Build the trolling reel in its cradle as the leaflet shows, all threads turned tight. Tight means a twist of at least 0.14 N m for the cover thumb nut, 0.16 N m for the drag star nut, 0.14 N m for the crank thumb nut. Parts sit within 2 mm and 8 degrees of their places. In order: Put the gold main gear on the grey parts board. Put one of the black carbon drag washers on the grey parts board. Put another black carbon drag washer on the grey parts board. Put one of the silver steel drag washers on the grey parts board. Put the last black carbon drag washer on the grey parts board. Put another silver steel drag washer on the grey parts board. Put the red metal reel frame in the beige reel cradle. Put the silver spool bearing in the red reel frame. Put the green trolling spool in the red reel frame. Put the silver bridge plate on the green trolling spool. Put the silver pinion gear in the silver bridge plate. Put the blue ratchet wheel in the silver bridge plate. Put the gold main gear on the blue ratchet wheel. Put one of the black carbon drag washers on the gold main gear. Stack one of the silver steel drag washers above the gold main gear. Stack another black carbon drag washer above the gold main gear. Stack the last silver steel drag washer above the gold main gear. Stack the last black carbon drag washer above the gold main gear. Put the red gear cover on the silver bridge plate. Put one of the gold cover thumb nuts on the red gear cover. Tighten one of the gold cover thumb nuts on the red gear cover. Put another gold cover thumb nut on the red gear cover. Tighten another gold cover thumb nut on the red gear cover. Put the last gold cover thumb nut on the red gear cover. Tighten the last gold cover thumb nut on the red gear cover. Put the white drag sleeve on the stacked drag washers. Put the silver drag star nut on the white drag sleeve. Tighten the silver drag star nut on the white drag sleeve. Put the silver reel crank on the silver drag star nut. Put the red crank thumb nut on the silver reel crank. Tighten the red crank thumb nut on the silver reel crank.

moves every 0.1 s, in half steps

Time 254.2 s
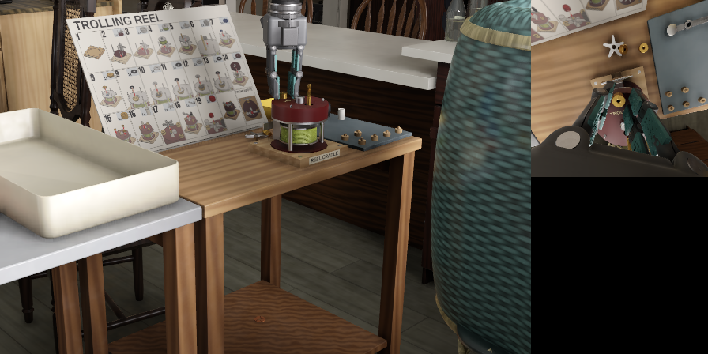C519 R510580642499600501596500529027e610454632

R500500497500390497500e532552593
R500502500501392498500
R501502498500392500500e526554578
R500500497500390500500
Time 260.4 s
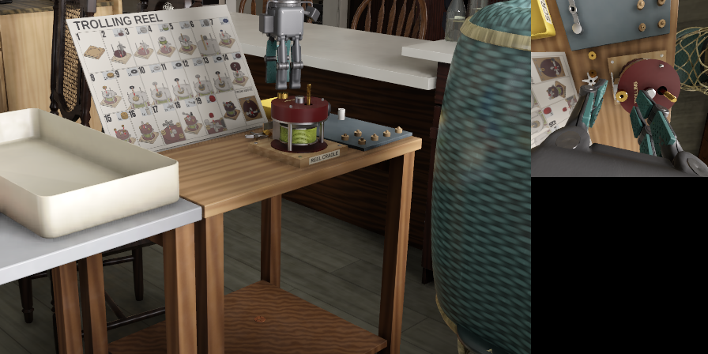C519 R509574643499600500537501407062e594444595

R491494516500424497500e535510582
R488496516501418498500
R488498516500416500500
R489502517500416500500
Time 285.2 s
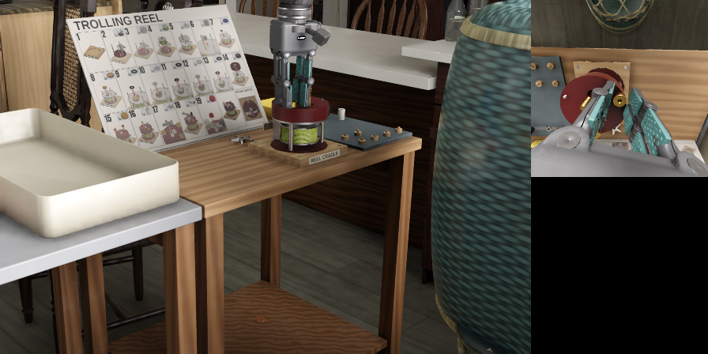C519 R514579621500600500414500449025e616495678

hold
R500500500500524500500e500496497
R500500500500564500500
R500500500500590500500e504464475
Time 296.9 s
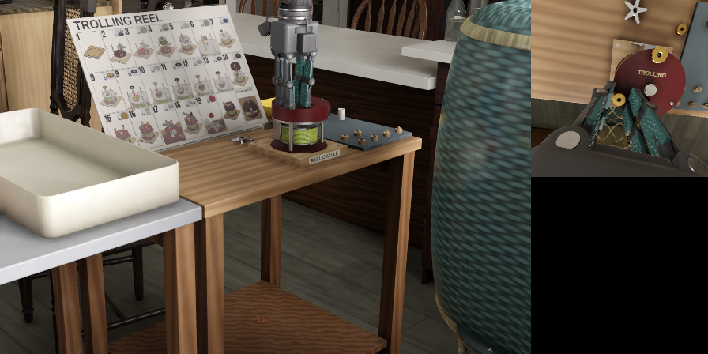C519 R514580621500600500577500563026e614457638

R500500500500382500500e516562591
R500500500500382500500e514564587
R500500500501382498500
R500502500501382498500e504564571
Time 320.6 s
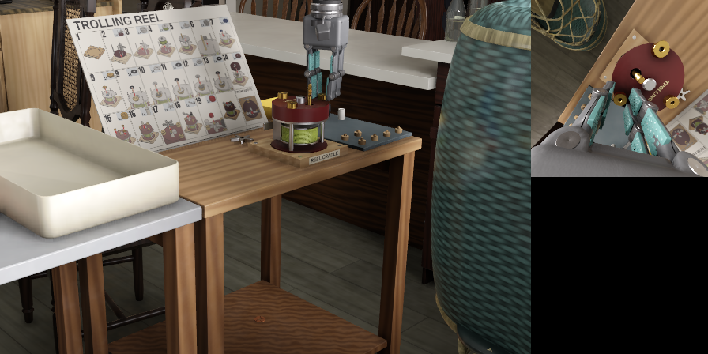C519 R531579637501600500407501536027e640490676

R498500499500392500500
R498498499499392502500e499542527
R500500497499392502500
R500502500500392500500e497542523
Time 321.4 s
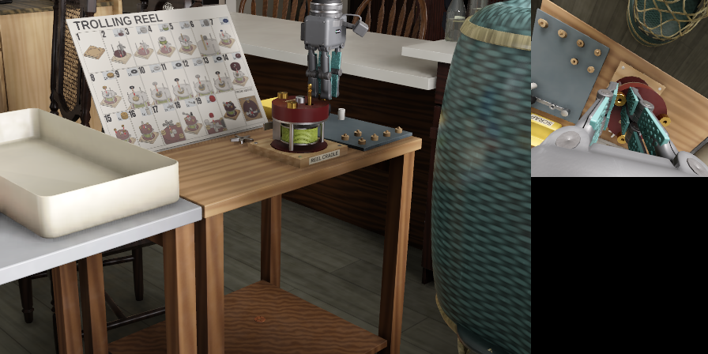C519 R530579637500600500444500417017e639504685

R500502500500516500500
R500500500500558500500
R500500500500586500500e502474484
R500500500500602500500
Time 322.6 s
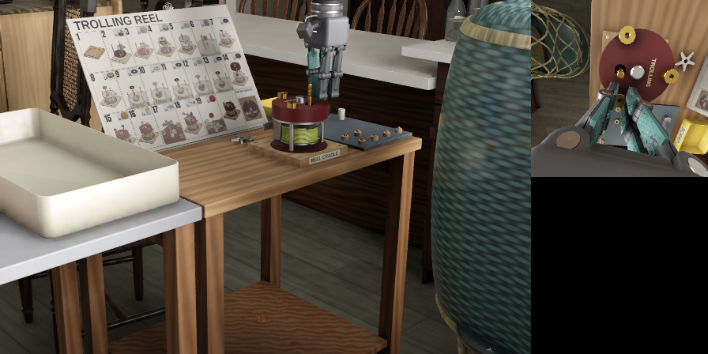C519 R530579637500600499455501589016e640484672

R503502500500614497500e491444453
R503502500500616497500
R503502500500618497500e486440442
R503502500501622498500
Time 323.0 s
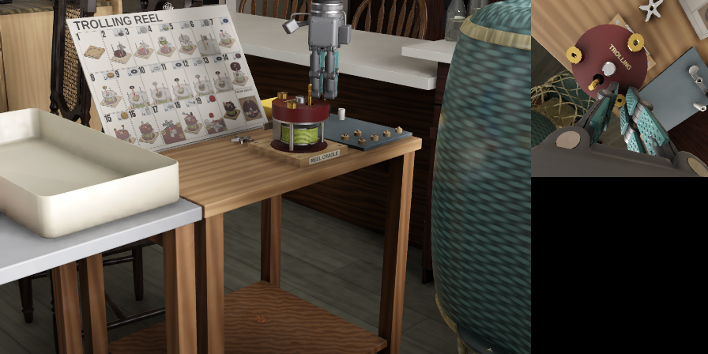C519 R530579637500600499538501592016e638472660

R503502500501620498500e479434426
R503502500500620497500
R503502500500620497500e468434413
R503502500501620498500e463436404
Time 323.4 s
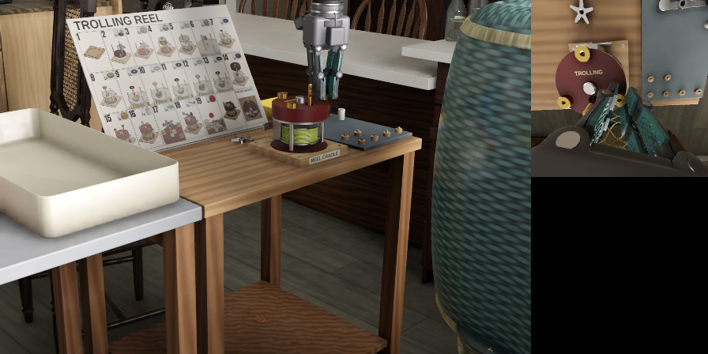C519 R530579636499600499596501528016e633458644

R503500500502620497500e458440397
R502500501501620496500
R502500501500622497500e446450386
R502500501501622498500e442456385
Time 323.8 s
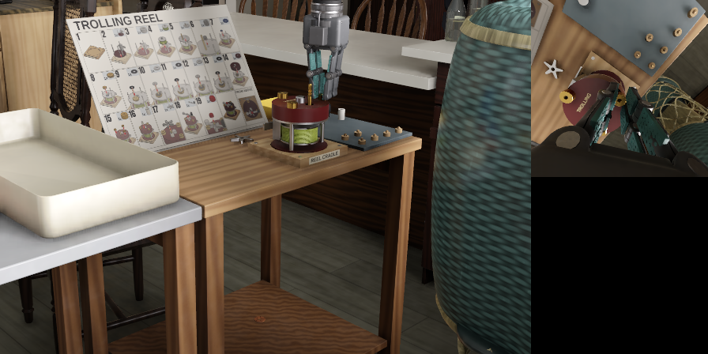C519 R530579636499600498582499443016e624447623

R502500501502618497500
R502500501502606497500e442474395
R500500503501590498500
R500500503501554498500
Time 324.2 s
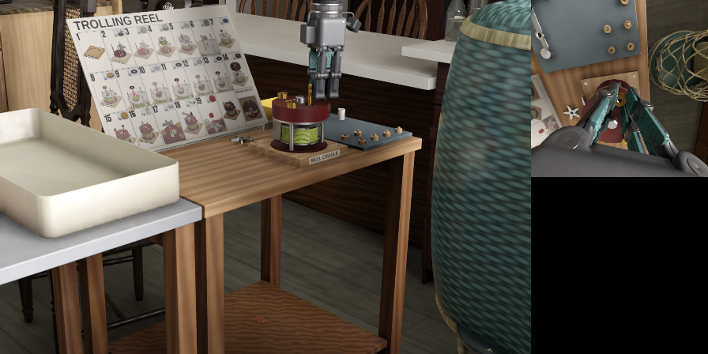C519 R530579636500600498525498403016e614441602

R500500503501520498500
hold
hold
R500500500500500500500
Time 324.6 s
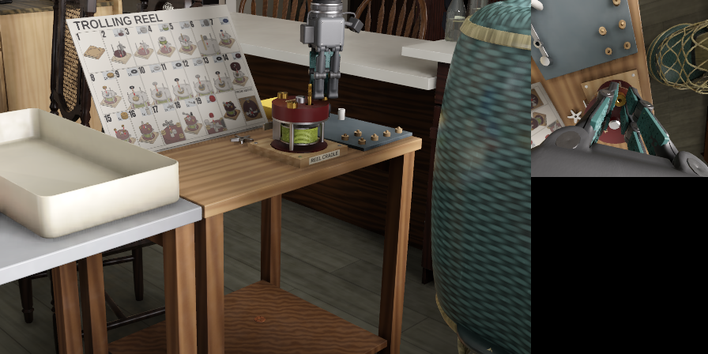C519 R530579636500600498521498402016e612440599

hold
hold
hold
R500500500500500500500
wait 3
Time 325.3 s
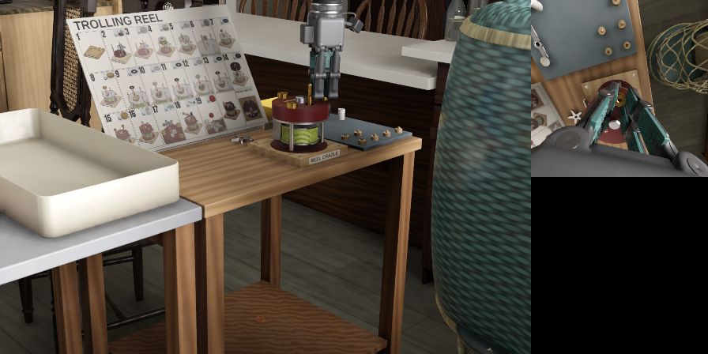C519 R530579636500600499520499402016e612440599

R502500501501466498511
R502500501501430498500e534510561
R502500501500406500500
R502500501499392502500e554526601
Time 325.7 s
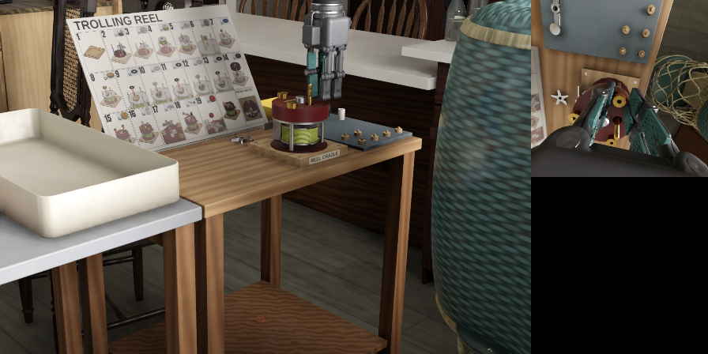C519 R530579637501600499567499426027e618442609

R500500497500386500500e553536608
R500500497500386500500
R500502500500386500500e546548605
R500500500500386500500
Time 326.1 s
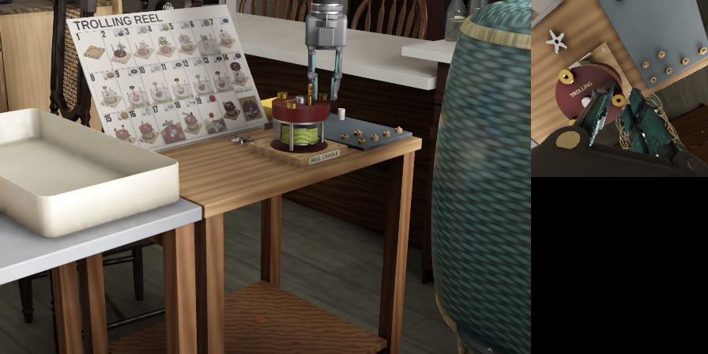C519 R530579636500600500600500502027e628451632

R500500500500386500500e536558598
R500500497498386499500
R498502499498388499500e527566586
R498502499500388500500
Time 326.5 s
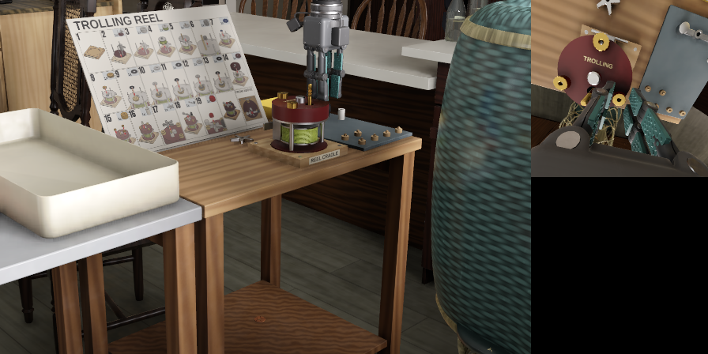C519 R530579636501600500565500576027e635464651

R500500500499386502500e521564571
R501498498500386500500e518562569
R500500500500386500500
R500502500500386500500e508560552
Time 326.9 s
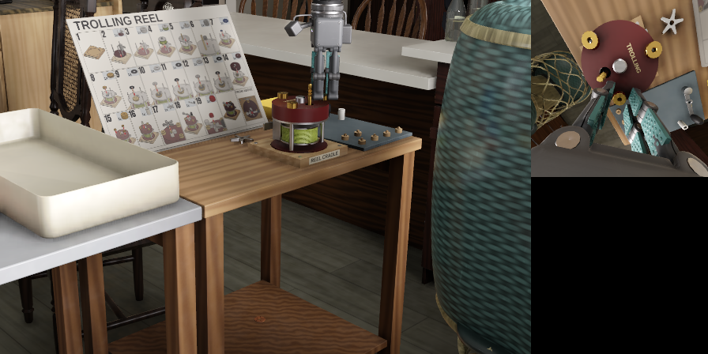C519 R531579637500600500486500599027e639477665

R498500499500386500500
R500500500500386500500e504556544
R498500499498388499500
R498502499498390499500
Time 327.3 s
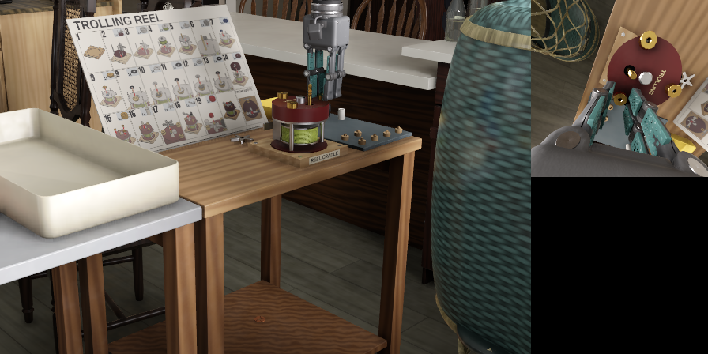C519 R531579637501600499417501556027e640488675

R498502499500390500500e500546533
R498500499499390502500
R500500500499392502500e501544528
R500500500500392500500
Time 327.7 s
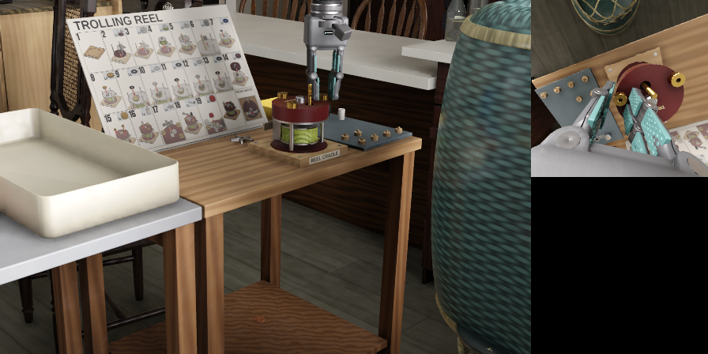C519 R530579637500600499402500479027e640498681

R500500497500400500500e497536520
R497500498500412500481
R500500500500440500500
R500500500500472500500
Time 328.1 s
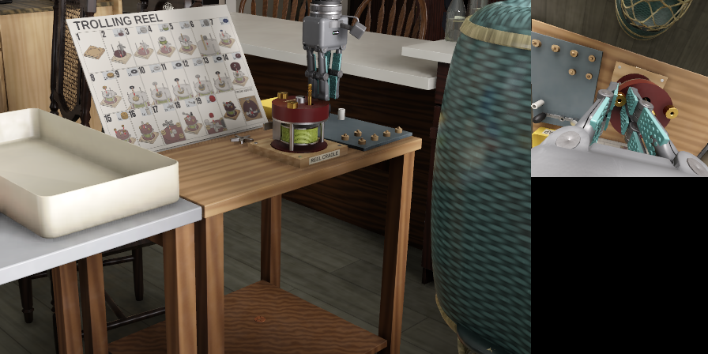C519 R530579637501600499428500431016e639503684

R501498498500516500500
R501498498500558500500e503486492
R501498498500586500500
R503500500500602500500
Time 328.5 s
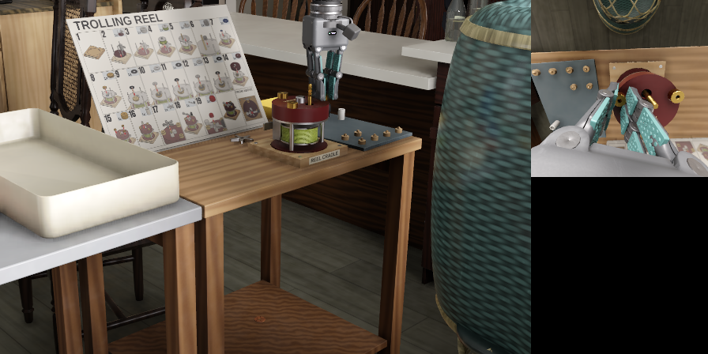C519 R530579637500600499405500469016e640501683

R503500500501608498500e503460477
R503500500501610498500
R503500500501612498500e501458473
R503500500501612498500
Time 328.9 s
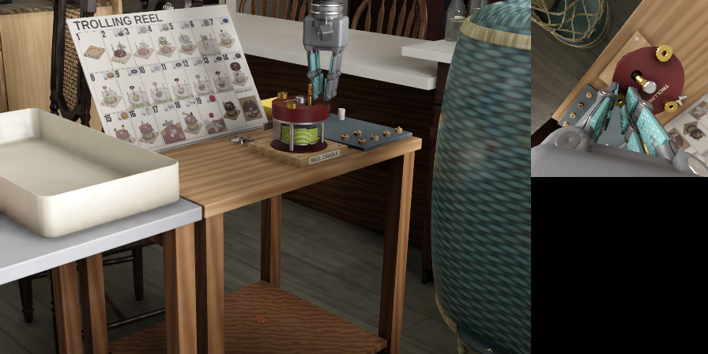C519 R530579637500600499412500547016e640492678

R503500500500610497500e497452468
R503500500500612497500
R503500500500614497500e494448458
R503500500501616498500
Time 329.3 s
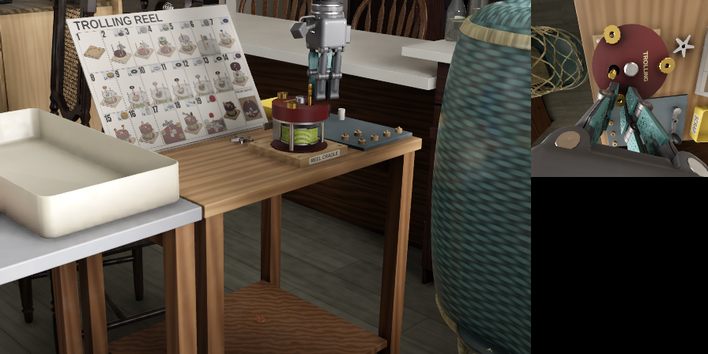C519 R530579637500600499474501597016e640482670

R503500500501616498500e490442450
R503500500500618497500
R503500500500620497500e484436435
R503500500501622498500
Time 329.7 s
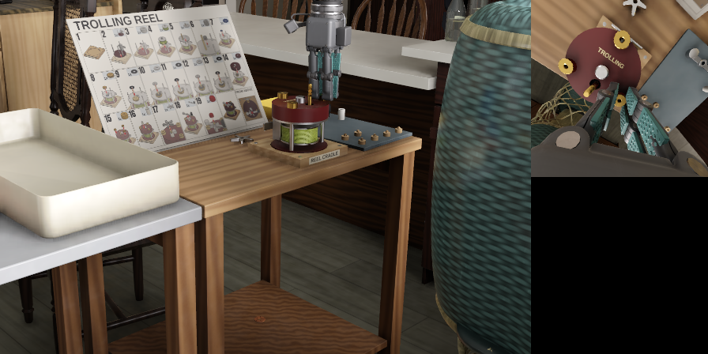C519 R530579636500600499557501582016e637470658

R503500500501622498500e476432419
R503500500500622497500
R503500500500622497500e464434405
R503498500502622497500e459438398
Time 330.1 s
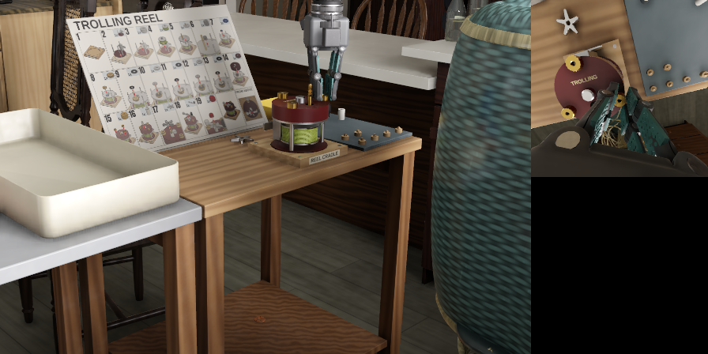C519 R530579636499600499600501507016e632456641

R502498501502622497500
R502498501501622498500e449448388
R502498501501620498500
R502498501501622498500e441462382
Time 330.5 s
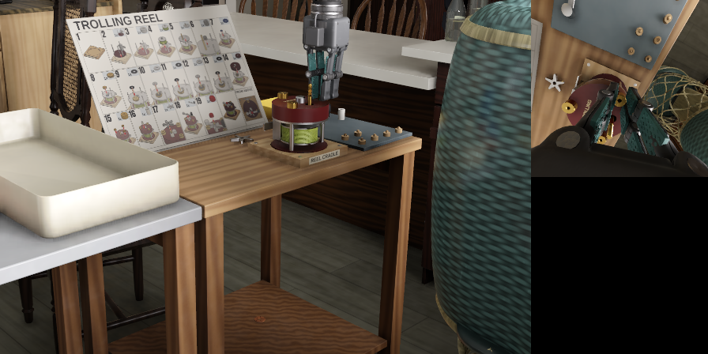C519 R530579636500600499569499428015e622445619

R502498501501620498500
R502498504501608498500e442478395
R502498504502590497500
R502498504502556497500
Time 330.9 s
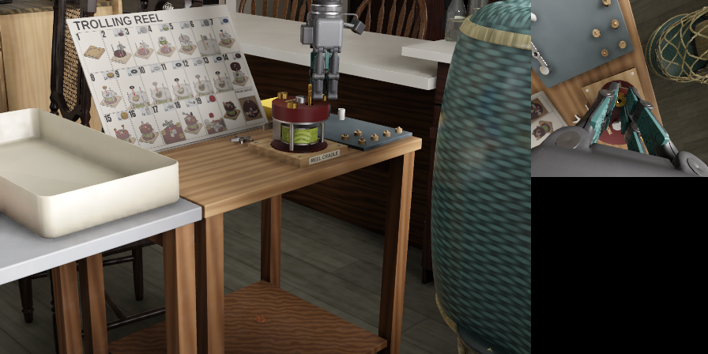C519 R530579636500600499504499400015e611440598

hold
hold
R502500501500500500500
hold
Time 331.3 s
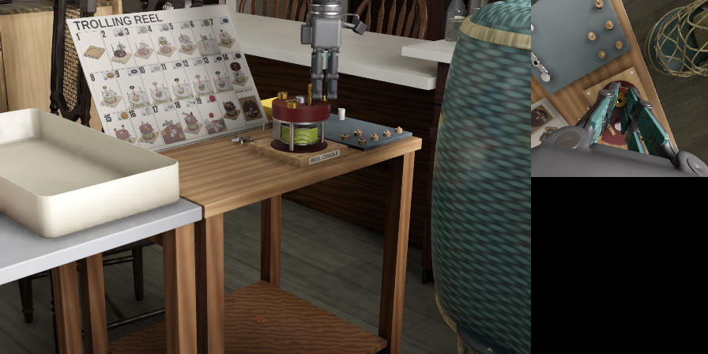C519 R530579636500600499500499400015e609440595

hold
hold
R502500501500468500511
R502498501500432500500e538506559
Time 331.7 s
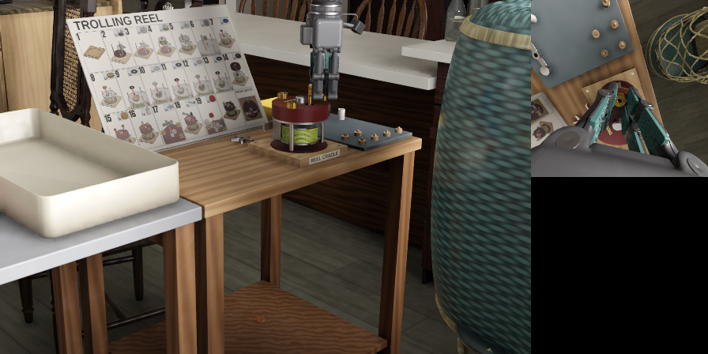C519 R530579636501600499516499401025e610440597

R502498501500404500500e552514587
R502500501500390500500
R500500500500384500500e556530608
R498500499500382500500
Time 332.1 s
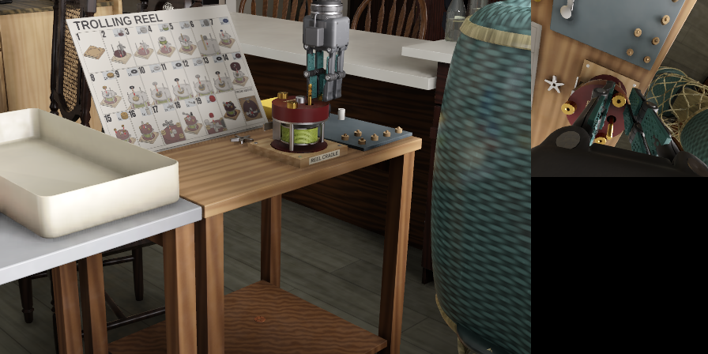C519 R530579636501600499583499443027e621444617

R500500500500382500500e552544610
R500500497500384500500
R500500497500384500500e542558603
R501500498500384500500
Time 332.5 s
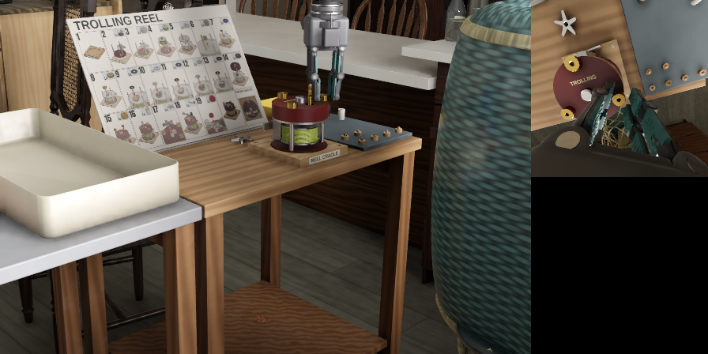C519 R530579636501600500596499527027e631455639

R500502500498384499500e532564593
R500500500498382499500
R500500500500382500500e522566580
R501500498499384502500
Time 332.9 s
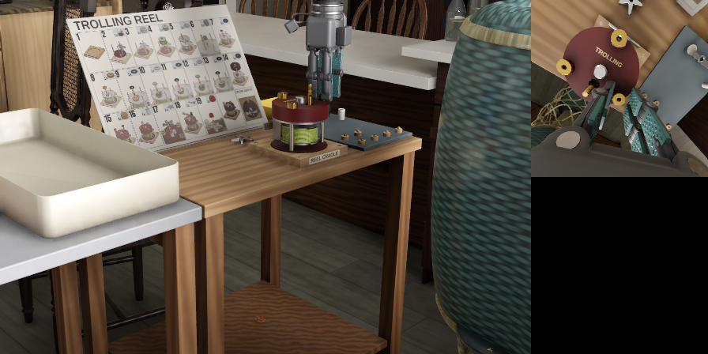C519 R531579636500600500541500591027e637469657

R500502500498384499500e513564565
R498502499500384500500
R498500499500384500500e507558550
R500500497500386500500
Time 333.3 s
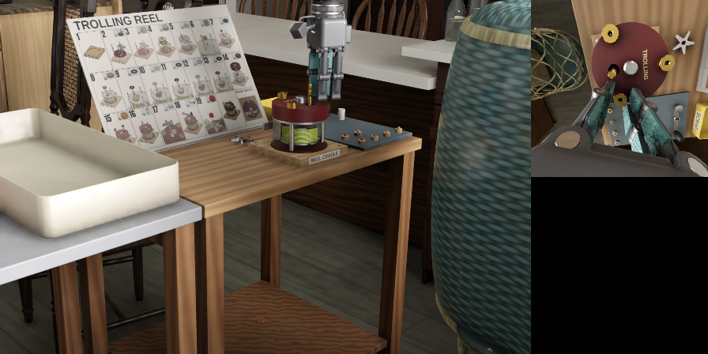C519 R531579637500600500458500591027e639481670

R500500500500388500500e503554542
R498500499500388500500
R500500500500388500500e502548534
R498500499500388500500
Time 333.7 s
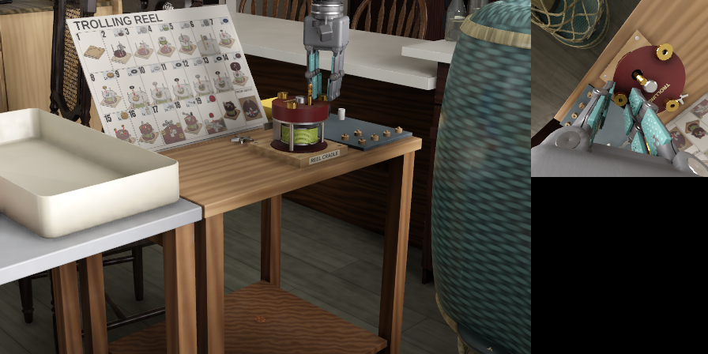C519 R531579637500600500405500530027e640492678

R498502499498390499500e499544527
R498500499500392500500
R500500500500400500500e500538523
R500500500500408500500
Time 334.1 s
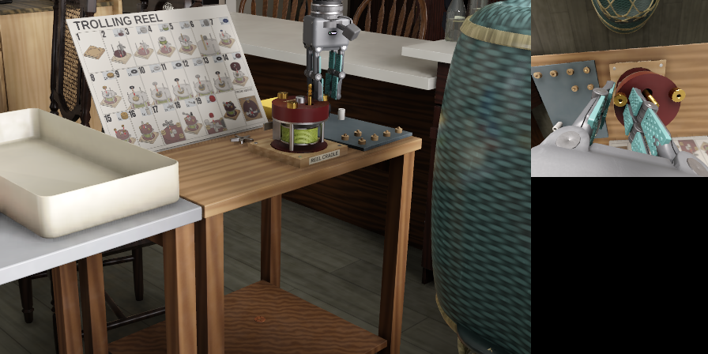C519 R531579637501600500411500455027e640500683

R498502499500432500482
R498500499500466500500
R500498497500506500500
R501498498500548500500e502488494
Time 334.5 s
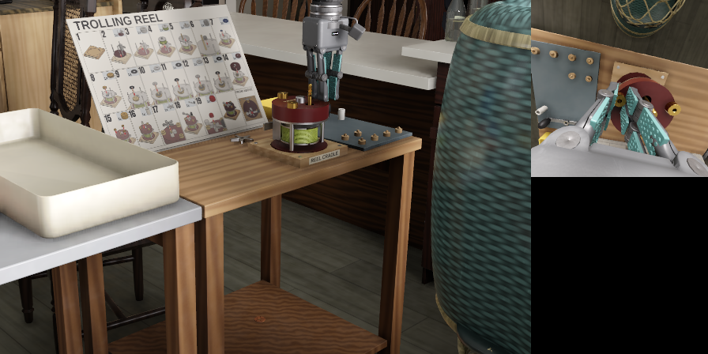C519 R530579637500600500418500443016e639503684

R502498501500582500500
R502498501500600500500e505468481
R503498500500608500500
R503498500500610500500e502460474
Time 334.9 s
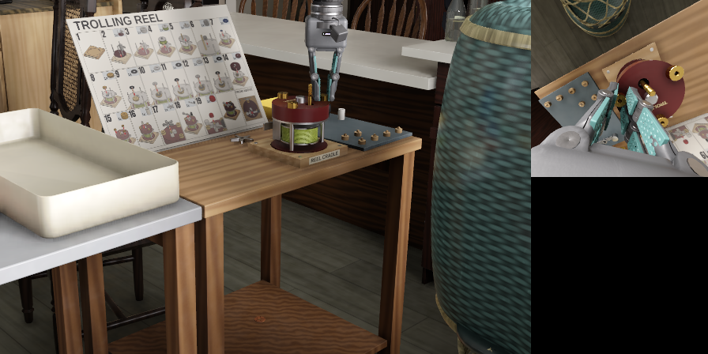C519 R530579637500600499401500511016e640497680

R503498500501610498500
R503498500500612497500e497456470
R503498500500612497500
R503498500500612497500e496450462
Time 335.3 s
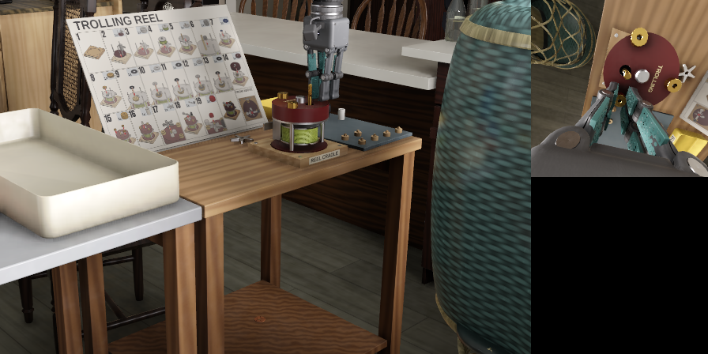C519 R530579637500600499440501580016e640487674

R503498500501614498500
R503498500501616498500e494444455
R503498500501616498500
R503498500501618498500e488440443
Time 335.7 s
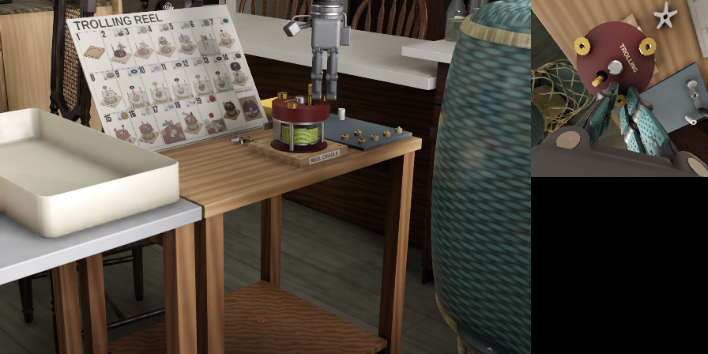C519 R530580637500600499520501598016e639476665

R503498500501620498500
R503498500500622497500e480434427
R503498500500622497500
R503498500501622498500e470432411
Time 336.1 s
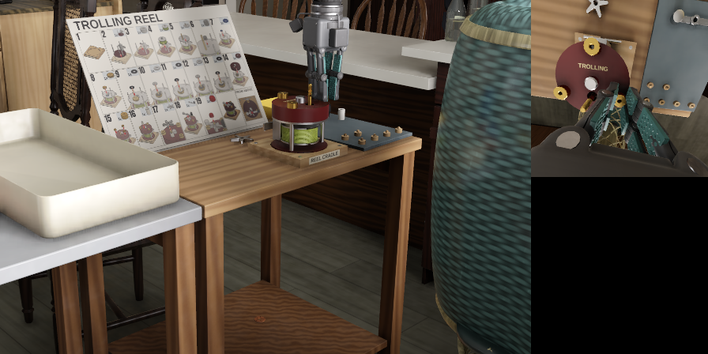C519 R530580636500600499588501547016e635463650

R503498500501622498500
R503498500501622498500e461438400
R503498500500622497500
R502498501500622497500e449448388
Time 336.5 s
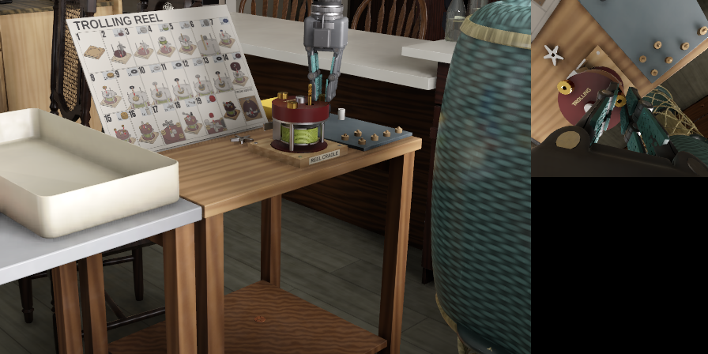C519 R530580636500600498592500461016e627450630

R502498501502622497500e445454385
R502498501502622497500
R503498502501622498500e439468383
R502498504501612498500
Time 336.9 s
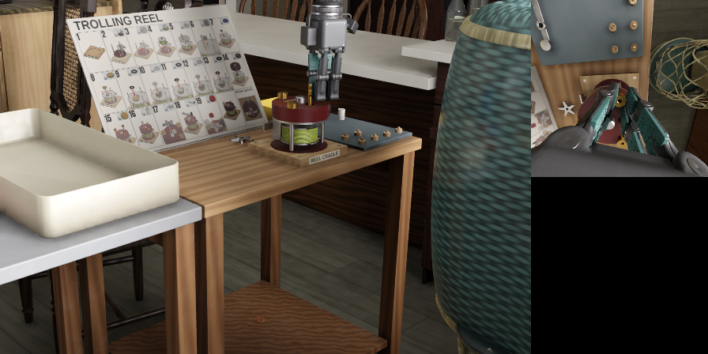C519 R530580636500600498529498404016e616442608

R502498504501596498500e449486406
R502498504504564498500
R502498504504528498500
hold
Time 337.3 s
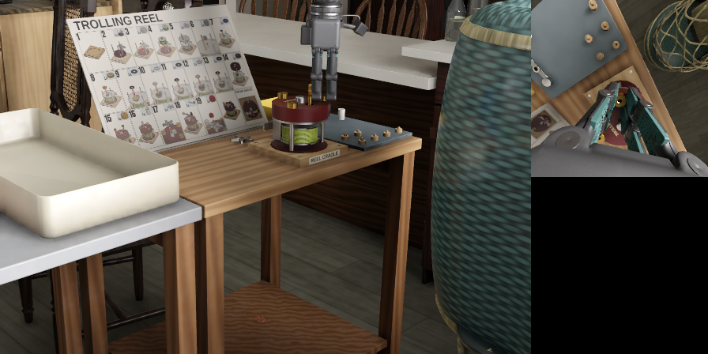C519 R530580636500600499492499400016e608440594

hold
R500500500500500500500
hold
hold
hold
R500500500
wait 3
